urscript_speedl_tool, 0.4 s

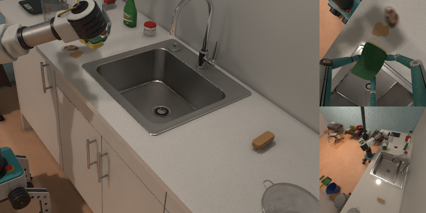R -209 823 1531, 0 100 0, 69 0 72, 65, tips 0 -39 200, 33 21 200, -33 20 200. Base. Camera 1852, 5 60 80, 100 -8 0

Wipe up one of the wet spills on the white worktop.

speedl(in_tool([0.003, 0.000, 0.000, 0.00, 0.00, 0.00]), a=5)
rq_move(182)
set_thumb([0.000, 0.000, 0.000])
set_index([0.000, 0.000, 0.000])
set_middle([0.000, 0.000, 0.000])
set_base([0.000, 0.001, 0.000])
